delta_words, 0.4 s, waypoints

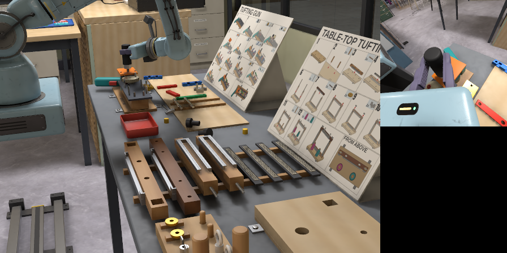R -214 317 1692, -85 14 50, 50 0 86, 28. Base. Camera 1218, -1 33 94, 100 4 0

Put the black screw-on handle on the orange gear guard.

R down 10 close 10 B500500500
